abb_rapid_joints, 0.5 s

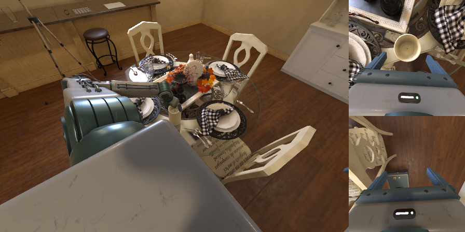R joints 48 0 68 0 -116 0, 725 -239 1084, 0 0 -100, 0 -100 0, 110. L joints -24 66 107 45 -57 44, 432 565 953, 35 14 -93, 36 -93 0, 110. Torso joints 915. Camera 97 64 1619, 35 51 -79, 82 -57 0
T_ROB_R: MoveAbsJ [48.1,0.0,67.5,0.0,-115.5,0.0], vmax, fine, tool0;
T_ROB_R: g_MoveTo 110.0;
T_ROB_L: MoveAbsJ [-23.7,66.3,107.2,44.6,-57.2,44.3], vmax, fine, tool0;
T_ROB_L: g_MoveTo 110.0;
Set_torso [915.2];

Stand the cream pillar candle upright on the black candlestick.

T_ROB_R: MoveAbsJ [48.1,0.1,67.6,0.0,-115.5,0.0], vmax, fine, tool0;
T_ROB_L: MoveAbsJ [-13.1,49.6,94.7,38.1,-60.1,28.6], vmax, fine, tool0;
